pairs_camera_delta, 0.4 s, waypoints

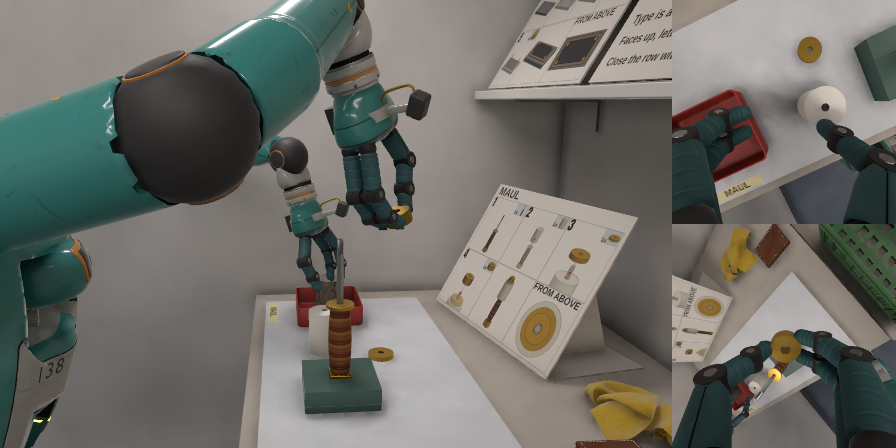R 69 -17 700, 33 88 34, -53 47 -70, 21, tips 0 -20 145, 12 18 146, -12 18 146. L -17 101 1118, 29 95 7, -38 18 -90, 66, tips 0 42 142, 12 -41 143, -12 -41 143. Base. Camera 1247, 0 -98 -20

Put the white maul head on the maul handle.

R: position x=+0 y=+0 z=+0 grip=-15 thumb thumb_x=+0 thumb_y=+21 thumb_z=-9 index index_x=+0 index_y=-17 index_z=-6 middle middle_x=+0 middle_y=-16 middle_z=-6 | L: position x=-4 y=+26 z=-51 rotation rx=+0.1 ry=+5.1 rz=+2.0 grip=+1 thumb thumb_x=+0 thumb_y=+0 thumb_z=+0 index index_x=+0 index_y=+0 index_z=+0 middle middle_x=+0 middle_y=+0 middle_z=+0 | base forward=+0 left=+0 turn_left=+0.0
